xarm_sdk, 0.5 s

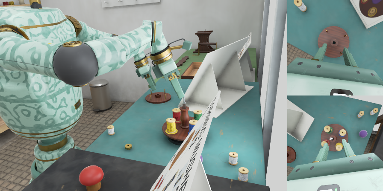R 567 -117 186, 36 7 -93, 18 -98 -1, 44. L 448 265 72, 35 2 -94, 6 -100 0, 52. Base. Camera 555 -850 472, -13 92 -37, 99 11 -9
right.set_servo_cartesian([566.9, -116.9, 185.7, -179.5, -21.3, 10.3])
right.set_gripper_position(343)
left.set_servo_cartesian([448.4, 264.8, 72.1, -179.9, -20.6, 3.2])
left.set_gripper_position(405)
base.move(0.0, 0.0, 0.0)

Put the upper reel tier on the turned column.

right.set_servo_cartesian([477.8, -193.3, 158.2, -179.7, -20.4, 4.1])
left.set_servo_cartesian([448.0, 264.5, 72.3, -179.9, -20.6, 3.2])
